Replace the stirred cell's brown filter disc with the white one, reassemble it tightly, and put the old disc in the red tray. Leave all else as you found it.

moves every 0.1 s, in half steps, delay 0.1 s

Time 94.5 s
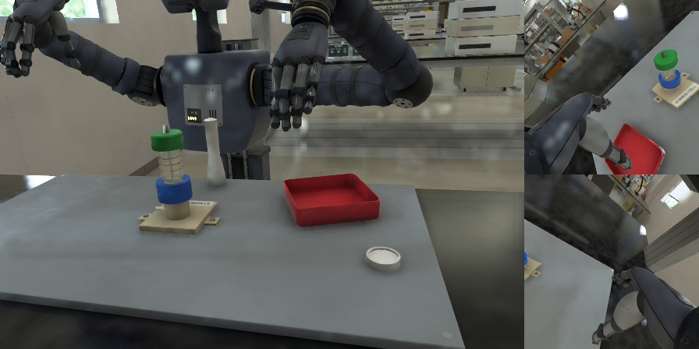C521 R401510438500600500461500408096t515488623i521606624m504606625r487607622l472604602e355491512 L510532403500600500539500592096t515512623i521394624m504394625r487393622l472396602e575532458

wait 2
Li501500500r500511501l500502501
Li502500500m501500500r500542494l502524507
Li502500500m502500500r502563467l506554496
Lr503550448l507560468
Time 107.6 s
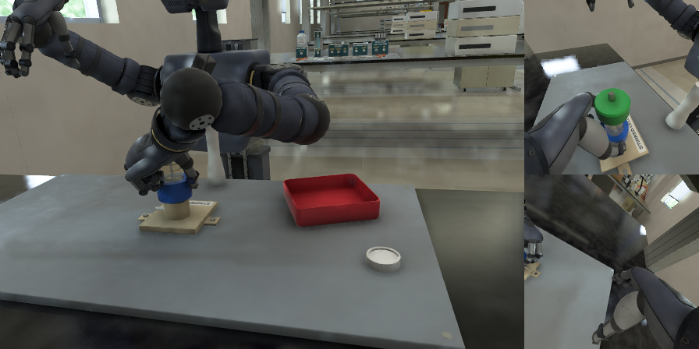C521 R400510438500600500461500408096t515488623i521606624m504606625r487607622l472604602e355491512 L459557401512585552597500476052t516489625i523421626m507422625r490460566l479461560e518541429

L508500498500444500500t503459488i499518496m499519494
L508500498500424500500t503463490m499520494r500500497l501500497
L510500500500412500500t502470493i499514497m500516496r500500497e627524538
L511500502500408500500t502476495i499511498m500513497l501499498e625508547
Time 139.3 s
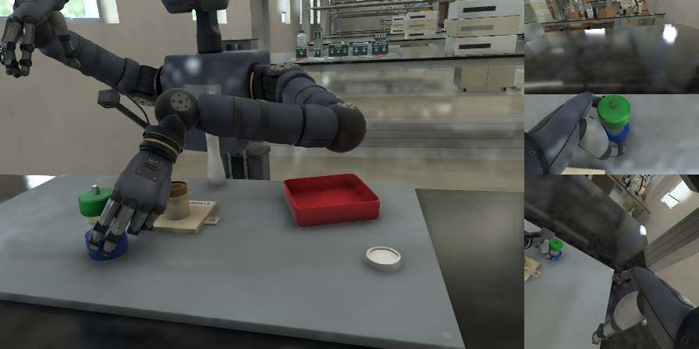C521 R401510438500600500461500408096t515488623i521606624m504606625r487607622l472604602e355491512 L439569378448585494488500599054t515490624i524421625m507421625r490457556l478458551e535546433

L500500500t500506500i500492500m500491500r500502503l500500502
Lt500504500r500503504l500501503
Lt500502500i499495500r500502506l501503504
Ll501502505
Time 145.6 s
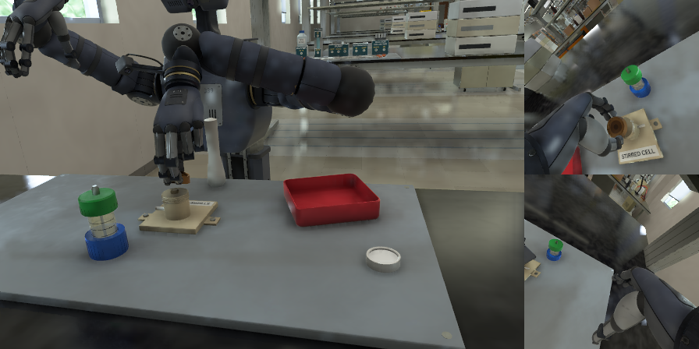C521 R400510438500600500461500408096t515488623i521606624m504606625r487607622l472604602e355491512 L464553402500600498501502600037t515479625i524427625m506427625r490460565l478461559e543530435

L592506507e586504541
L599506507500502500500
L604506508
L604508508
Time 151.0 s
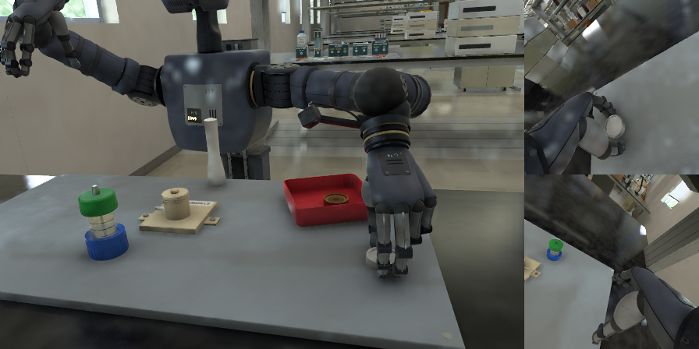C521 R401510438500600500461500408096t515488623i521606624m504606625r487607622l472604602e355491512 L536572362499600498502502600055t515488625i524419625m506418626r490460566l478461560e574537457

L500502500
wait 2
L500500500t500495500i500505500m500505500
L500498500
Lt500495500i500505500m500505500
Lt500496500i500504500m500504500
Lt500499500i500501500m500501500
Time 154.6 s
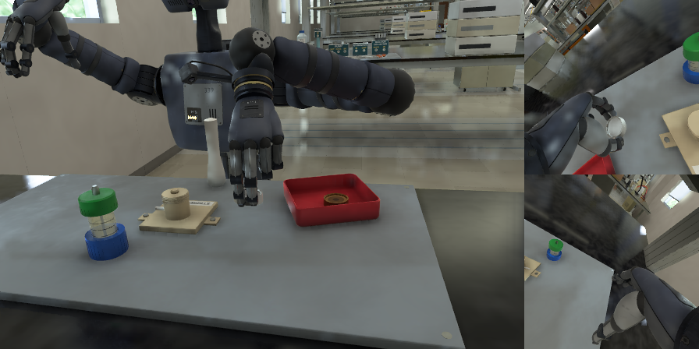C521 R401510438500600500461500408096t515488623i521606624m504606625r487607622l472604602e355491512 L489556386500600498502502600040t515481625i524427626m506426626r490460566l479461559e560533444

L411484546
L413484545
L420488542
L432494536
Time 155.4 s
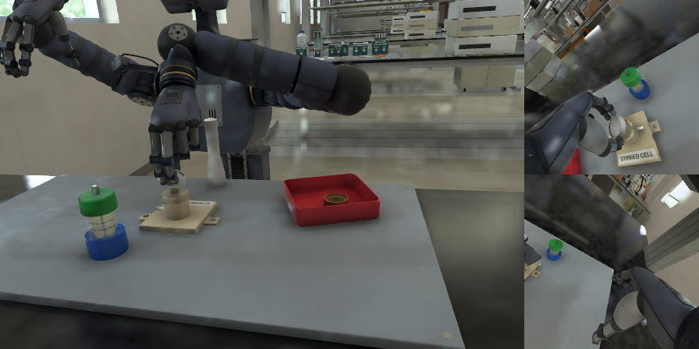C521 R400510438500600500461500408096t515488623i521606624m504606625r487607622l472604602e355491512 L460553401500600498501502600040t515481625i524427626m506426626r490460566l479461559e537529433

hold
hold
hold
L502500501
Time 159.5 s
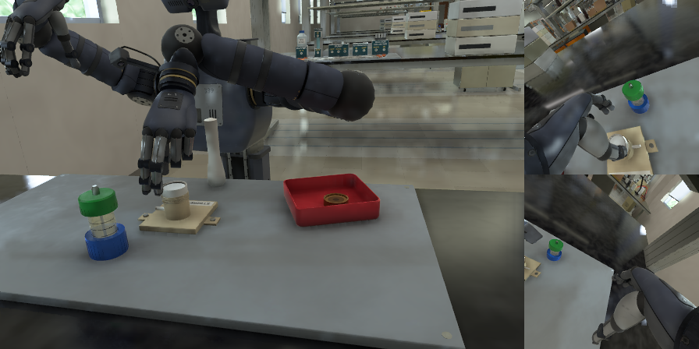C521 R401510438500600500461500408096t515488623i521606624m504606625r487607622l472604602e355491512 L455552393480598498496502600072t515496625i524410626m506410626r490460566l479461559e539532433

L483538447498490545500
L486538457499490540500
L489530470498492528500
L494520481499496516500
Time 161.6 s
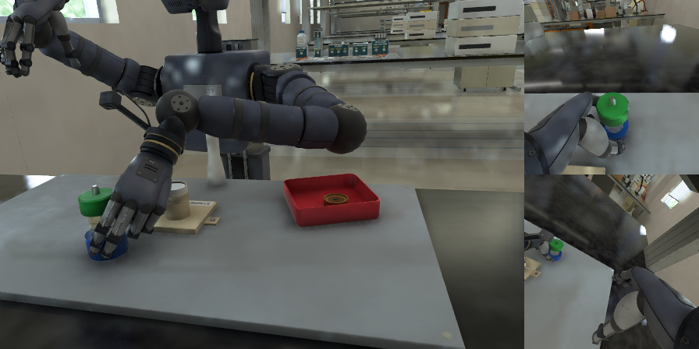C521 R401510438500600500461500408096t515488623i521606624m504606625r487607622l472604602e355491512 L438569379447585494488500599055t515487625i524417626m506417625r490460565l479461559e535547433

Lt500501500i500505500l500500501
Lt500491499i500504499
Lt502472494i499511498m500511497r500499498l500499498
Lt504456486i498518497m500518495r500500497l501500497
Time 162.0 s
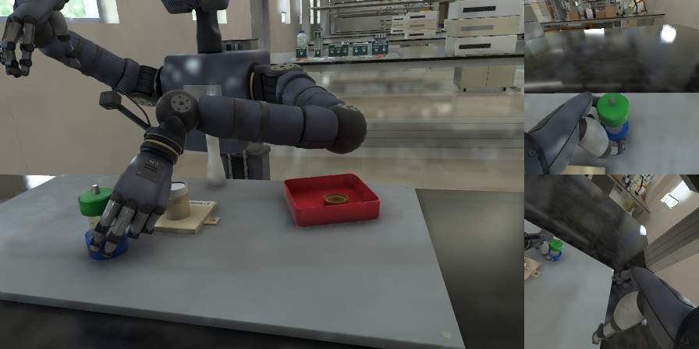C521 R401510438500600500461500408096t515488623i521606624m504606625r487607622l472604602e355491512 L438569379447585494488500599051t515486624i524420625m506420625r490460566l479461559e536547433

Li498520497m499519494r500500497l501500497
Lt503461487i498521496m499520494r500500497l501499498
Lt503466490i498519497m500518495r500500497l500500498
Lt502471493i499516498m500515497r500500497l500500498
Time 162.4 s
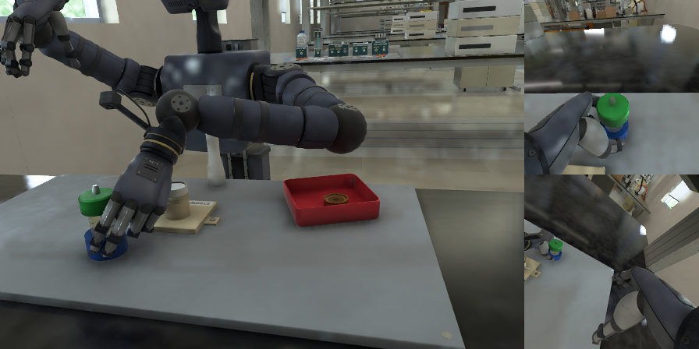C521 R401510438500600500461500408096t515488623i521606624m504606625r487607622l472604602e355491512 L438569379447585494488500599048t515483624i524420625m505420625r490460562l479460556e536547433

Lt501476495i499513498m500513497r500500497l500500498
L500498500t500483497i499510499m500509498l500499498
L500488500t500486498i499508499m500508498r500499497l500499498
L500474500t500487498i499507499m500507498l500499498
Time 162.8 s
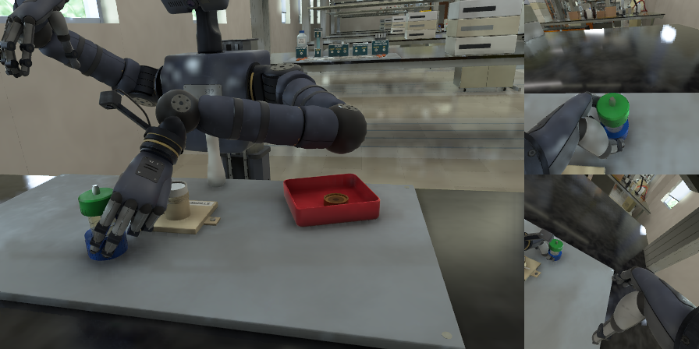C521 R401510438500600500461500408096t515488623i521606624m504606625r487607622l472604602e355491512 L438569379447585494488500599049t515484624i524420625m506420625r490460559l479460553e536547433

L499462502t501484497i499508499m500508498
L501456503t501477496i499510499m500510498r499499499l500499499
L500448500t502473494i499513498m500513497
L500440500t502471493i499514498m500514497r500498499
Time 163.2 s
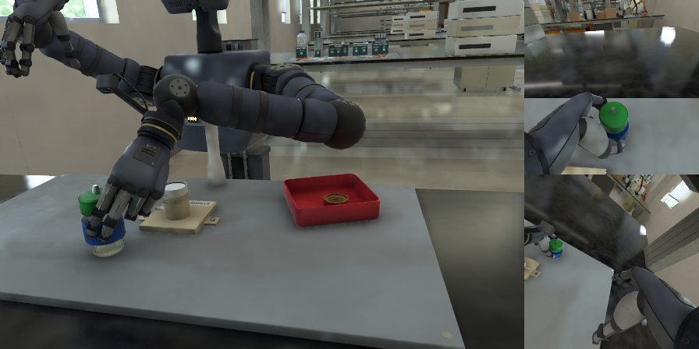C521 R401510438500600500461500408096t515488623i521606624m504606625r487607622l472604602e355491512 L438562379447585494488500599049t515485624i524420625m506420625r490459557l478459551e535544432

L502422501e489460495
L507410507500498500500e492452494
L527420528500490500500t502473494m500513497e511460502
L550444554500484500500t502475494i499513498e532470510
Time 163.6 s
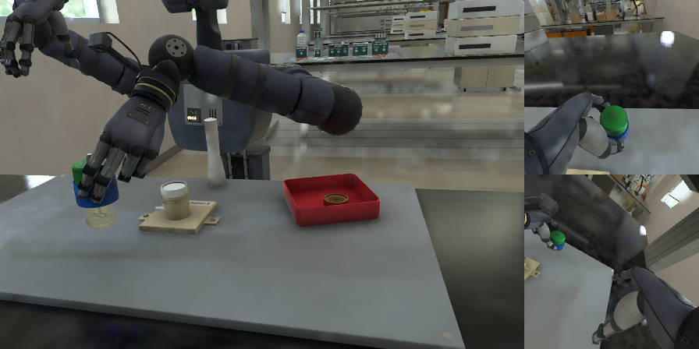C521 R401510437500600500461500408096t515488623i521606624m504606625r487607622l472604602e355491512 L439546379447585493488500599049t515484624i524420625m506420625r490457556l478458551e533536432

L568468571500478500500t502476495i499512498m500512497
L576490576500476500500t502478496i499511499m500511498
L571502573500476500500t501479496
L561508563501480498500i499510499m500510498
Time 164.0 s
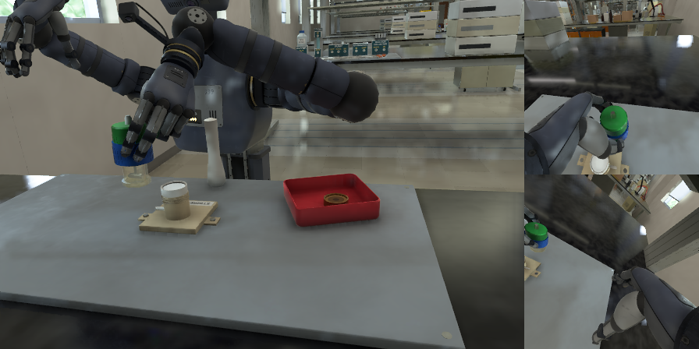C521 R401510438500600500461500408096t515488623i521606624m504606625r487607622l472604602e355491512 L452538393449584485473500596049t515484624i524420625m506420625r490457556l478458551e542532435

L535516541501488498500t501480496
L513522516
L503516502t502478496i499511499
L502506501
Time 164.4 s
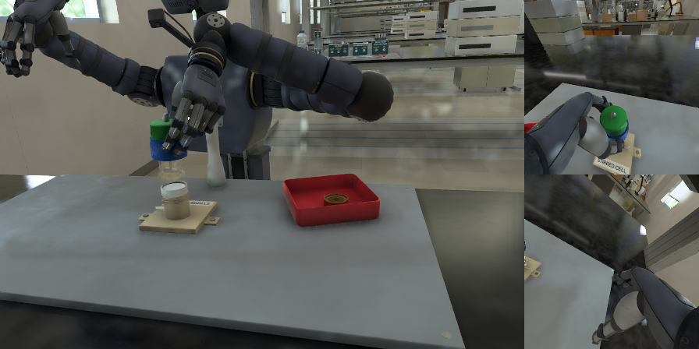C521 R401510438500600500461500408096t515488623i521606624m504606625r487607622l472604602e355491512 L461541402451585480463500593049t515484624i524420625m506420625r490457556l478458551e549534438

Lt502477495m500512497
hold
hold
Li499512498
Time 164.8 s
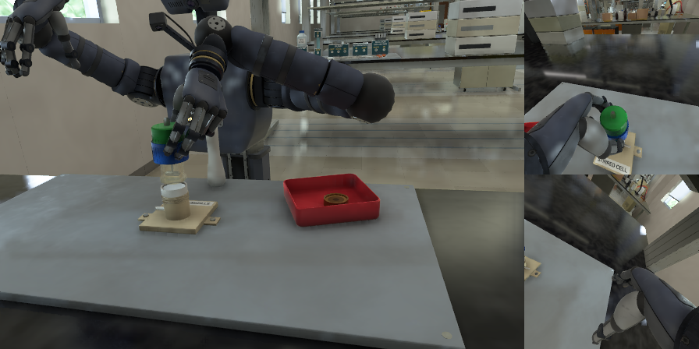C521 R401510438500600500461500408096t515488623i521606624m504606625r487607622l472604602e355491512 L461541402451585480463500593049t515484624i524420625m506420625r490457556l478458551e549534438

L498502499
L496506499502498497500
L494510501503498495500
L496510502
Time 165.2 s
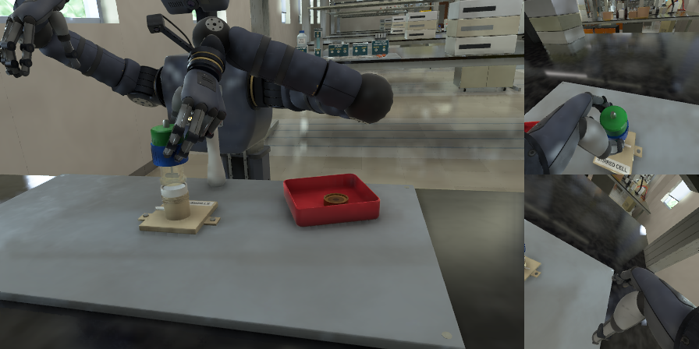C521 R401510437500600500461500408096t515488623i521606624m504606625r487607622l472604602e355491512 L460542402452586481463500593049t515484624i524421625m506421625r490457556l478458551e548534437

L500510500
L500510500
L500510500
L500518500e508504503
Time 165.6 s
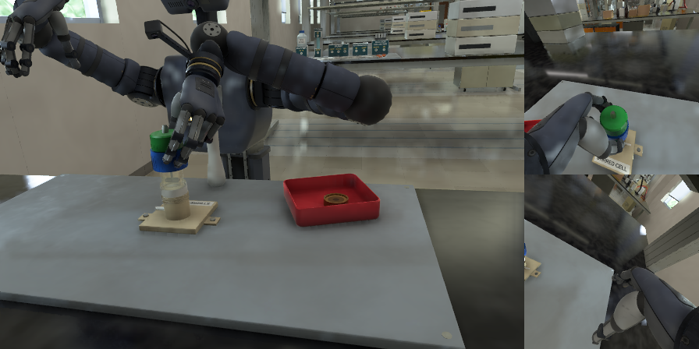C521 R401510438500600500461500408096t515488623i521606624m504606625r487607622l472604602e355491512 L460545402453586481463500593049t515484624i524421625m506421625r490457556l478458551e548535437

L500526500e509504504
L500526500
L500522500
L500512500
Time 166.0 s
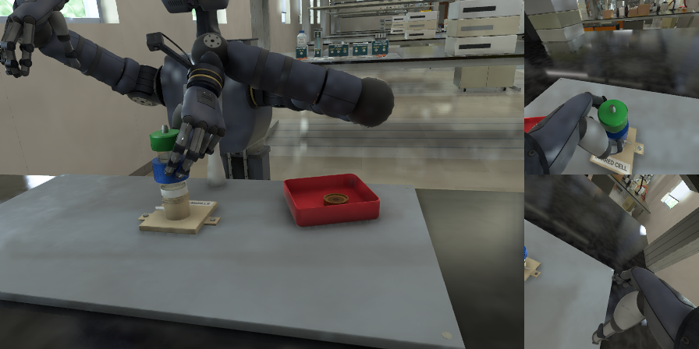C521 R401510438500600500461500408096t515488623i521606624m504606625r487607622l472604602e355491512 L460550402453586481463500593049t515484624i524421625m506421625r490457556l478458551e549537438

hold
hold
L501506503
L502512501
L500516500
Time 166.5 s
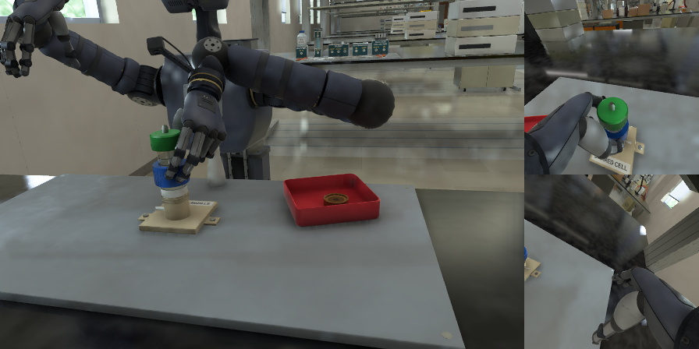C521 R401510438500600500461500408096t515488623i521606624m504606625r487607622l472604602e355491512 L460552402453586481463500593049t515484624i524421625m506421625r490457556l478458551e550537438

L500516500
L501516503
L502514501
L500508500
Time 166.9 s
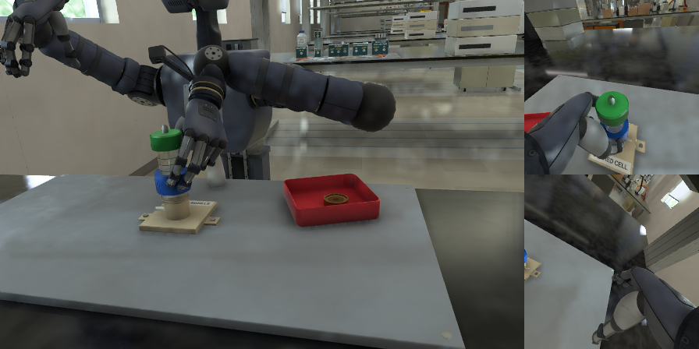C521 R401510437500600500461500408096t515488623i521606624m504606625r487607622l472604602e355491512 L460555402453586481463500593049t515484624i524420625m506421625r490457556l478458551e551539438

L499502502500502500500
L500502500501510498500
L500502500503522499500
L499502497502538501500
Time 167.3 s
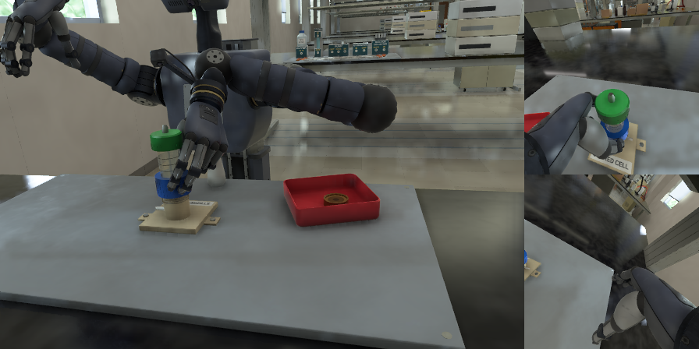C521 R401510438500600500461500408096t515488623i521606624m504606625r487607622l472604602e355491512 L460556402452586484467500595049t515484624i524420625m506421625r490457556l478458551e553539440

L501502496502554501500
L501504496500566500500
L499504494500570500500
L499502494502570501500
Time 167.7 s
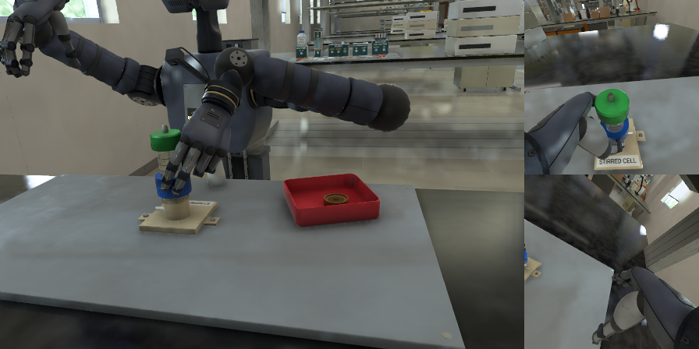C521 R401510438500600500461500408096t515488623i521606624m504606625r487607622l472604602e355491512 L461556401450587501502499600049t515484624i524420625m506421625r490457556l478458551e560541444

L496502495502572501500e505502503
L496502495502572501500
L495502497502570501500
L495502497502570501500
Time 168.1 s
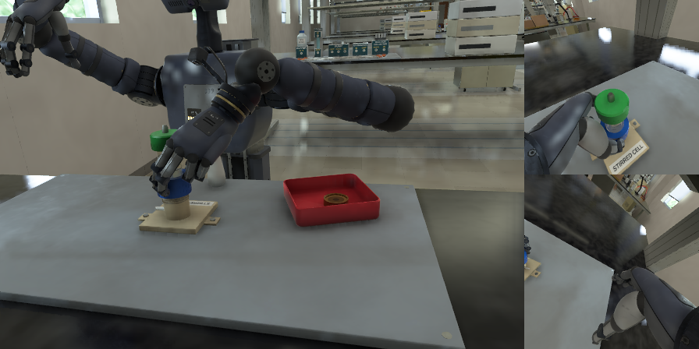C521 R401510438500600500461500408096t515488623i521606624m504606625r487607622l472604602e355491512 L461556401459586530557499582049t515484624i524420625m506421625r490457556l478458551e559542444

L494502498500572500500
L492502497500572500500
L493502500500572500500
L493502500500570500500
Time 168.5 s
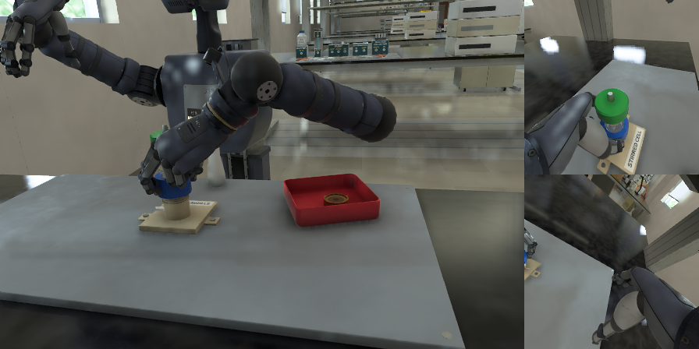C521 R401510437500600500461500408096t515488623i521606624m504606625r487607622l472604602e355491512 L460556400476586545588499547049t515484624i524420625m506421625r490457556l478458551e549544438

L492502502500570500500
L493502503500568500500
L492502504499562497500t502482497i498509499m500509498
L495500504499546497500t500494500i499503500m500503500
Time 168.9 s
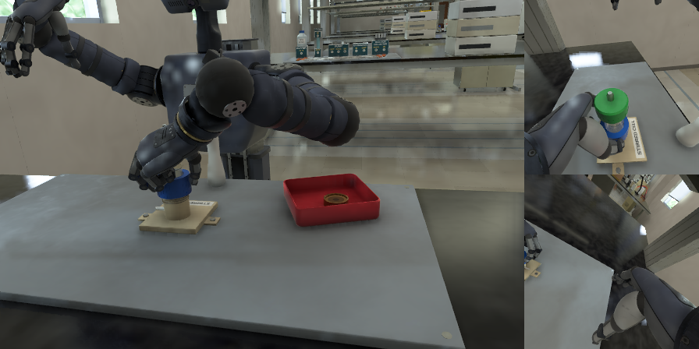C521 R401510437500600500461500408096t515488623i521606624m504606625r487607622l472604602e355491512 L460556400503586551600501492049t515484624i524420625m506421625r490457556l478458551e524541430

L497500505499530497500t500501500i500499500m500499500
L499502504498516499500t500501500i501497500m500497500
Lt500502500i501496500m500496500
Lt500503500i501495500m500496500
